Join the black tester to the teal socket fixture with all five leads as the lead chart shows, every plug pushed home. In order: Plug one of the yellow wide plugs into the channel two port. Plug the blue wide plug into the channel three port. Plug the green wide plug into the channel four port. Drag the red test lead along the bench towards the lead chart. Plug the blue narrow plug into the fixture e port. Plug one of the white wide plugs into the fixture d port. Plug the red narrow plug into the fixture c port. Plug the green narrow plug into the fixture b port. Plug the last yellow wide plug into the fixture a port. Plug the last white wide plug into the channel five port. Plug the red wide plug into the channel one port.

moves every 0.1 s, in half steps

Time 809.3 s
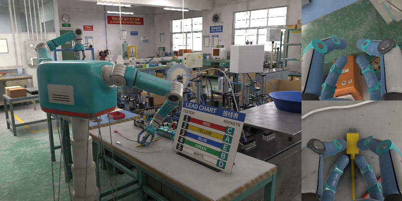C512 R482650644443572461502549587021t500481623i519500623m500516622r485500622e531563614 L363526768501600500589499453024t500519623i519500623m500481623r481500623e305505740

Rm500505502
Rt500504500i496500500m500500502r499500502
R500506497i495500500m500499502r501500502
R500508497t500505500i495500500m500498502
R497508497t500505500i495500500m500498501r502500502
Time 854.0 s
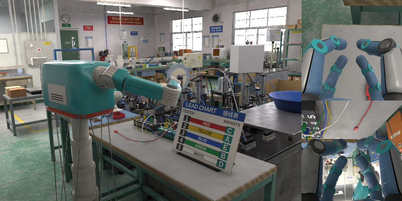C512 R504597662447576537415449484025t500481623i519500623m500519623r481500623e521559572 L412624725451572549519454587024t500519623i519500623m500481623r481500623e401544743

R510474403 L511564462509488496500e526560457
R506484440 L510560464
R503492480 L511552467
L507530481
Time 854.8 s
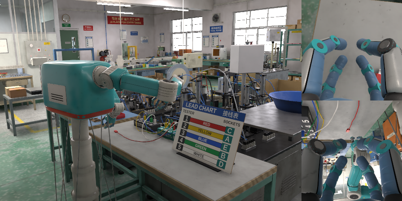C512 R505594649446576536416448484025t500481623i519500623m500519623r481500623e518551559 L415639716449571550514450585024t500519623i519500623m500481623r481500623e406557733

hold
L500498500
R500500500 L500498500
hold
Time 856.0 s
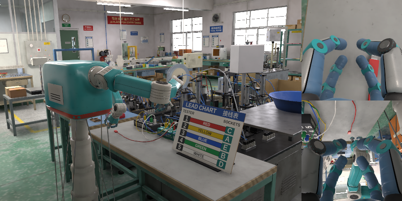C512 R506594637451576542415449493025t500481623i519500623m500519623r481500623e508551546 L424639714455571555523450583024t500519623i519500623m500481623r481500623e416557731

L502498501 B501495441
B501493448
B500491463
B500490480
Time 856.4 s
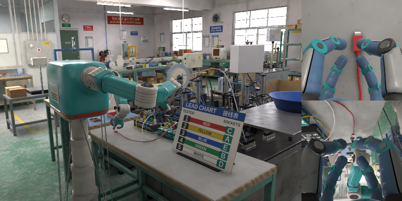C512 R504594621458576549415448506025t500481623i519500623m500519623r481500623e493551531 L435639709464571561536450579024t500519623i519500623m500481623r481500623e430557728

R499498502
R499498502 L498498501
hold
hold
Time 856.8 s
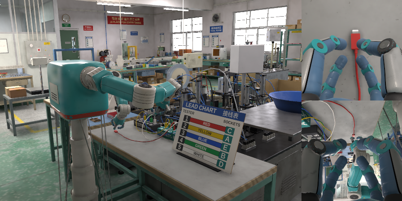C512 R504594620458576550415448507025t500481623i519500623m500519623r481500623e492552530 L436639709465571561537450578024t500519623i519500623m500481623r481500623e431557727

L498498499500498500500
hold
hold
L498514508 B500500500
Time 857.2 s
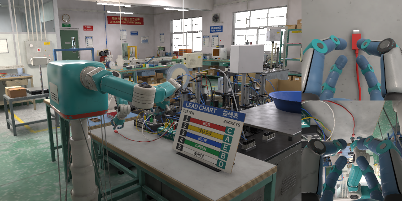C512 R504594620458576550415448507025t500481623i519500623m500519623r481500623e491552530 L435640709464571561536450579024t500519623i519500623m500481623r481500623e431557727

L500530516500498500500
L500534515
L499530512500498500500
L498522506
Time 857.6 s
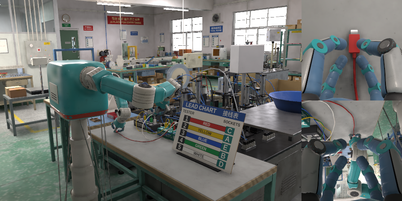C512 R504594620458576550415448507025t500481623i519500623m500519623r481500623e491552530 L435647712463571561535450579024t500519623i519500623m500481623r481500623e429562727

L500514500
L498512499
L498510499
L498510501
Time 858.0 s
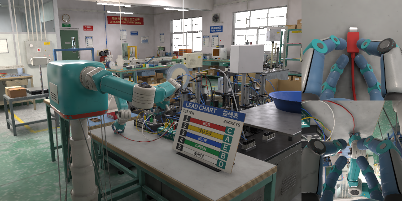C512 R504594619458576550415449507025t500481623i519500623m500519623r481500623e491551530 L436649713463571561535450579020t500519623i519500623m500485621r485500621e429563726

Lm500495502r495500502
Lm500493503r493500503
Lm500492503r492500504
Lt500496500i496500500m500498503r497500503
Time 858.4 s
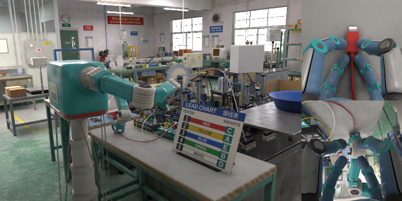C512 R504594620458576550415448507025t500481623i519500623m500519623r481500623e491552530 L436649713464571561535450579019t500519623i519500623m500486621r486500621e429564726

Lt500495500m500500503r499500503
L496508501i495500500m500500502r500500502
L495510503t500495500i495500500m500501502r501500502
L495510503t500495500i495500500m500496502r495500502
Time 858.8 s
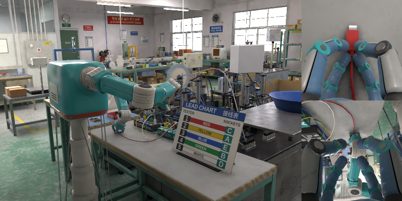C512 R504594619458576550415448507025t500481623i519500623m500519623r481500623e491552530 L436650712464571561535450579010t500514623i514500623m500490621r490500621e429564726

L495512503t500495500i495500500
L495512505t500495500i495500500
Li499500500
Lt500493496i490500495m500505498r504500499
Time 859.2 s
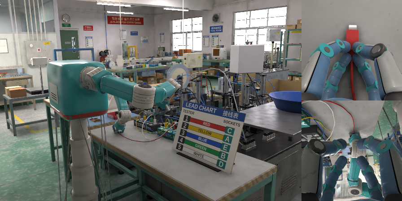C512 R504594619458576550415448507025t500481623i519500623m500519623r481500623e491552530 L436650712464570561535450579007t500510624i512500624m500490621r490500621e429564726

Lm500506498r505500499
hold
L495512503
hold
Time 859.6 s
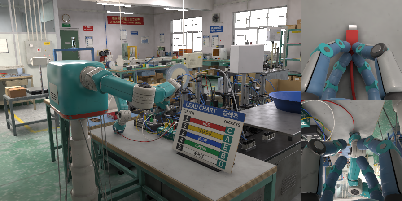C512 R504594619458576550415448507025t500481623i519500623m500519623r481500623e491552530 L436650712463570561535449579006t500510623i512500624m500491621r491500621e429564726

hold
L495506505
L495500505
L495494503
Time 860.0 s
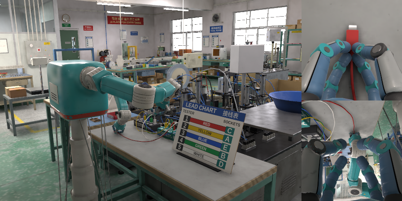C512 R504594620458576550415448507025t500481623i519500623m500519623r481500623e491552530 L436650712464571561535450579006t500509623i511500623m500490622r490500621e429564726

L495486503
L497476503
L499468502t500497499
L500464500i493500496m500505497r506500497
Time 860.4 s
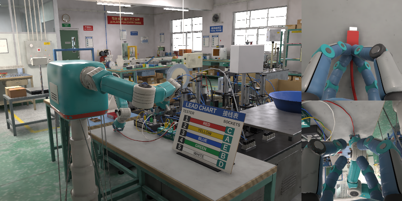C512 R504594620458576550415448507025t500481623i519500623m500519623r481500623e491552530 L435645713463571561535450579002t500506621i508500622m500491621r490500622e429561728

L501464498t500496498i492500495m500507496r507500496
L500476500t500496498i493500496m500506497r506500497
L498490499i492500496r507500497
Lt500495497i491500495m500508496r508500496
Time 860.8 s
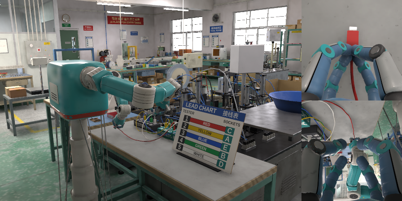C512 R504594620458576550415448507025t500481623i519500623m500519623r481500623e491552530 L435641713463571560535450579001t500506621i507500622m500491621r490500622e430557730

Lt500494497i490500494m500509495r509500495
Lt500493496i489500493m500510494r510500494
Lt500493496i487500493m500511494r511500494
Lt500492496i486500492m500513493r513500493
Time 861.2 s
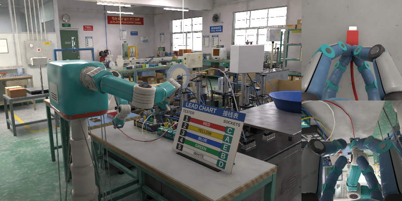C512 R504594620458576550415448507025t500481623i519500623m500519623r481500623e491552530 L435641713463571560535450579000t500505621i507500621m500491621r490500621e430557730

Lt500491495i485500491m500514492r514500492
Lt500490494i484500490m500515491r515500491
Lt500489493i482500488m500516489r517500489
Lt500489493i481500488m500517489r518500489
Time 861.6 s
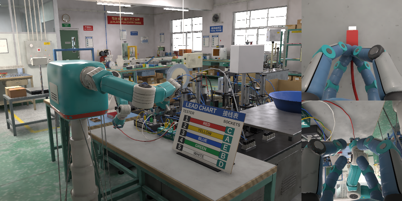C512 R504594620458576550415448507025t500481623i519500623m500519623r481500623e491552530 L435641713463571560535450579000t500505621i506500622m500492621r491500621e430557730

Lt500488492i480500487m500518488r519500488
L500496500t500487492i479500486m500519487r520500487
L506472516486498490500t500486491i478500484m500521486r521500486
L514436539466498474500t500486490i477500483m500522484r522500485
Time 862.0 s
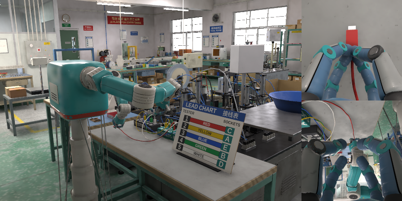C512 R504594619458576550415448507025t500481623i519500623m500519623r481500623e492552530 L436639714465574557533452582000t500504621i506500622m500492621r491500621e429554733

L522420554455496467500t500485490i476500482m500523484r523500484
L528424556455496467500t500484489i475500481m500524483r524500483
L519454535471498479500t500484488i474500479m500524481r525500481
L506484510t500483487i473500478m500525480
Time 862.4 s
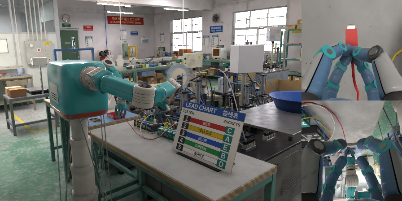C512 R504594620458576550415448507025t500481623i519500623m500519623r481500623e491552530 L441625724483593532523473593000t500503621i506500622m500493621r492500621e415538757

Lt500485489i475500481m500523482r523500483
Lt500490494i482500488m500516489r516500490
Lt500488492i479500485m500519486r519500487
Lt500487491i477500484m500520485r521500486
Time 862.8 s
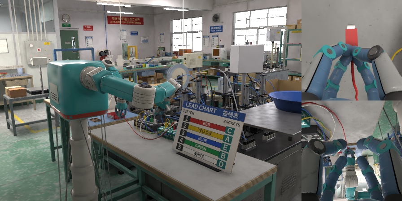C512 R504594620458576550415448507025t500481623i519500623m500519623r481500623e491552530 L441625724483593531523473593000t500504621i506500622m500493621r492500621e414538757

Lt500490494i483500489m500515490r515500491
hold
L499506496505500504500
L498536485520498516500
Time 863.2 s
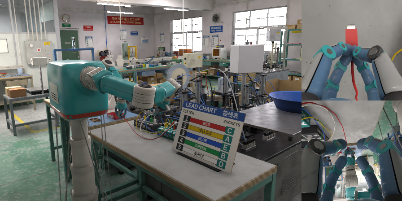C512 R504594620458576550415448507025t500481623i519500623m500519623r481500623e491552530 L441626723482593533523472593000t500504622i507500622m500493622r492500621e416539756

L499564475534494526500
L500574471539494530500t500489493i481500488m500516489r517500490
L497570474536496527500i482500488r516500490
L497554482524498517500
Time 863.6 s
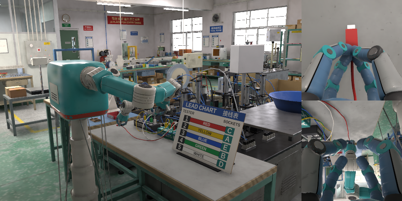C512 R504594620458576550415448507025t500481623i519500623m500519623r481500623e491552530 L441641719462575554528453584000t500504622i507500622m500493622r492500622e428555735

L496538491512498510500t500490493m500515490
L499528498
L500522500
L498510499t500490494
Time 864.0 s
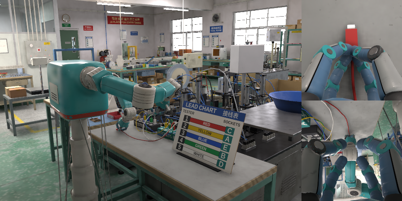C512 R504594620458576550415448507025t500481623i519500623m500519623r481500623e491552530 L441648718459570558529450582000t500504621i507500622m500493622r492500621e428562728

Lt500488492i480500486m500518488r518500488
Lt500485490i476500482m500522484r522500484
Lt500483487i473500478m500525480r525500481
Lt500484488i473500479m500525481
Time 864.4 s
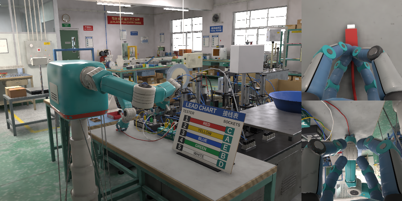C512 R504594620458576550415448507025t500481623i519500623m500519623r481500623e491552530 L440648718459571558529450582000t500503621i506500622m500493621r492500621e428563728

Lt500493494i484500488m500515489r515500489
Lt500508500i501500497m500499498r499500498
Lt500515503i512500501m500489502r490500502
Lt500514502m500487502r489500502
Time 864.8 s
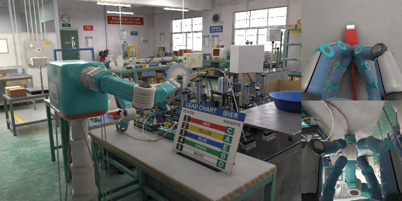C512 R504594620458576550415448507025t500481623i519500623m500519623r481500623e491552530 L440648718459571558529450582005t500509621i509500621m500490621r489500621e428563728

Lt500510502i510500502m500487502r488500502
Lm500494501r495500501
Lm500499500
hold
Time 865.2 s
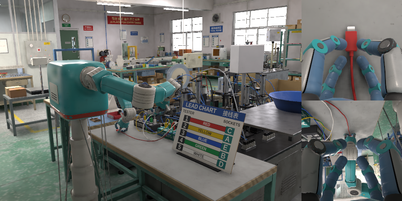C512 R504594620458576550415448507025t500481623i519500623m500519623r481500623e491552530 L440648718459571558529450582025t500519623i519500623m500480623r480500623e428563728

hold
L500496500
L500488500
L498478499
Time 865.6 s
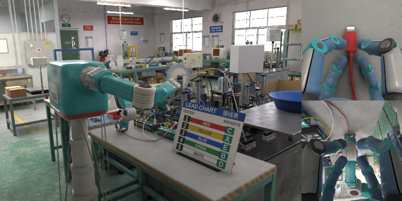C512 R504594620458576550415448507025t500481623i519500623m500519623r481500623e491552530 L441647718459571558529450582025t500519623i519500623m500481623r480500623e428562729

L498476499
L500480500
L500486500
hold
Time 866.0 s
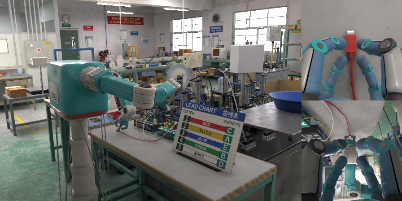C512 R504594620458576550415448507025t500481623i519500623m500519623r481500623e491552530 L441643718459571558529450582025t500519623i519500623m500481623r480500623e429559730

hold
L493514502
L489526503501498498500
L491524502
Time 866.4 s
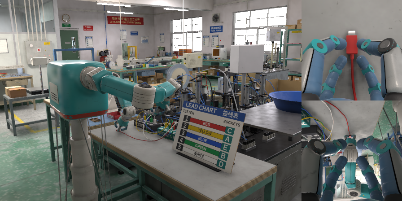C512 R504594620458576550415448507025t500481623i519500623m500519623r481500623e491552530 L440646718459571557528450582025t500519623i519500623m500481623r480500623e428561730

L496518501500498500500
L498514499
L498512499r499500501
L498510499m500497502r497500502
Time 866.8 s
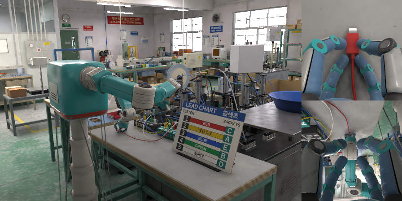C512 R504594619458576550415448507025t500481623i519500623m500519623r481500623e491551530 L439649718458571557527450582020t500519623i519500623m500485621r485500621e428563729

Lm500495503r495500503
L496508501m500493503r493500503
Lm500492504r491500504
Lt500497500i496500500m500497503r497500503
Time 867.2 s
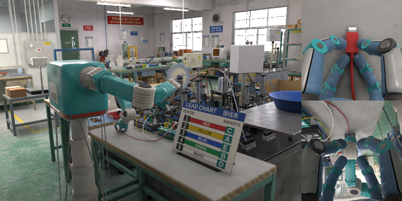C512 R504594619458576550415448507025t500481623i519500623m500519623r481500623e491552530 L440649718459571557527450582019t500519623i519500623m500486621r487500621e428563729

Lt500496500i495500500m500500502r499500502
L495510503t500496500m500500502r500500502
L493512502t500496500i495500500r496500502
L493512504t500496500i495500500m500495502
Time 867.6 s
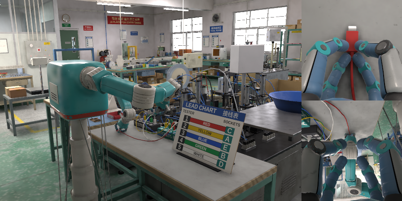C512 R504594619458576550415448507025t500481623i519500623m500519623r481500623e491552530 L440650718459571557527450582012t500515623i514500623m500489621r489500621e428564729

L493514504t500496500i495500500
Lt500496501i495500500
L493514504t500496500i499500500
Lt500495500
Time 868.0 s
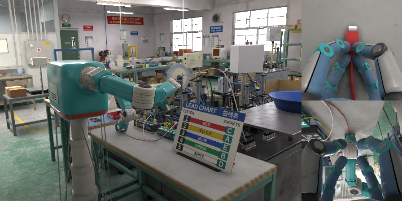C512 R504594619458576550415448507025t500481623i519500623m500519623r481500623e491552530 L440650718459571557527449582008t500511624i512500624m500489620r489500620e428564729

Lt500494497i490500495m500501500r501500500
Lt500493496i488500494m500503499r503500499
hold
hold
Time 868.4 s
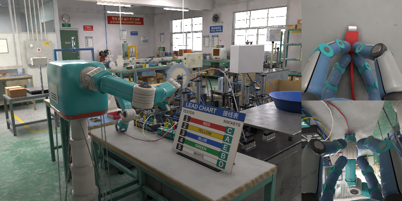C512 R504594619458576550415448507025t500481623i519500623m500519623r481500623e491552530 L440650718459570558527449582007t500510624i512500624m500490620r490500620e428564729

L493508504m500503499
L493500504
L493494504
L495488503
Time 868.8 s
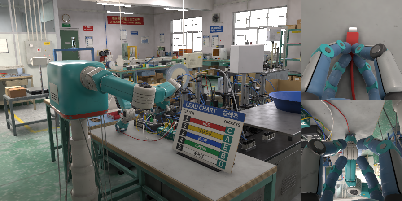C512 R504594620458576550415448507025t500481623i519500623m500519623r481500623e492552530 L439649719458571557527450582003t500507622i509500623m500490620r488500621e428563729

L498478501
L498470499i492500496m500503499r505500498
L500464500t500496498i491500495m500505498r506500497
L500462500t500495497i490500494m500506497r507500496
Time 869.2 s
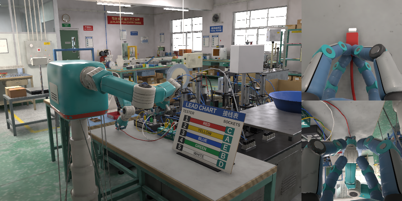C512 R504594620458576550415448507025t500481623i519500623m500519623r481500623e492552530 L439644719458571557527450582002t500506621i507500622m500490621r489500621e428559732

L500474500t500494497i488500494m500507496r508500496
Lt500493496i487500493m500509495r509500495
Li486500492m500510495r511500495
Lt500492495i485500490m500511493r512500493
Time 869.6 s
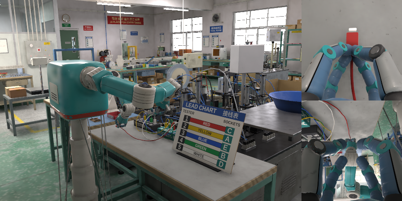C512 R504594620458576550415448507025t500481623i519500623m500519623r481500623e492552530 L439641719458571557527450582001t500505621i506500622m500490621r489500621e428557733

L499494502496500499500t500491495i484500490m500512493r513500493
L511472513480500488500t500490494i483500489m500514492r515500491
L526446526465500478500t500489494i482500488m500515491r516500491
L532436534456500471500t500489493i480500486m500516490r517500489
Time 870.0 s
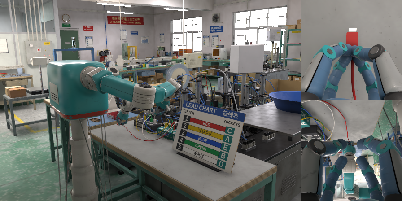C512 R504594620458576550415448507025t500481623i519500623m500519623r481500623e492552530 L442635721465581546524460589001t500505621i506500622m500491621r489500621e425549743

L531438538454500471500t500488492i479500485m500517489r518500488
L530440542456500473500t500487491i478500484m500518488r520500487
L531446544456502473500t500489493i481500487m500516490r517500489
L532452550454502471500t500491495i483500489m500513492r515500491
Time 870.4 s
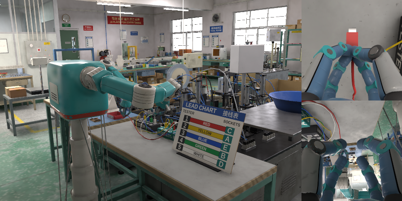C512 R504594620458576550415448507025t500481623i519500623m500519623r481500623e491552530 L449623729485598515519488598000t500504621i506500622m500491621r490500621e408538762

L532456555456500471500
L536464556456500471500
L541472555456500471500t500489493i480500487m500516490r517500489
L543480554457500469500t500486490i477500483m500519487r521500486
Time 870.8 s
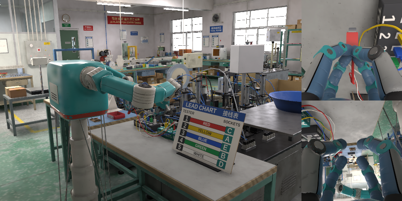C512 R504594620458576550415448507025t500481623i519500623m500519623r481500623e492552530 L458616740507598481520518596000t500504621i506500622m500491621r489500621e390538772

L547486555457500469500t500484489i474500480m500522484r524500483
L549496553457500469500
L552508552457500469500t500485489
L547526546466502474500t500483487i471500476m500525481r527500480
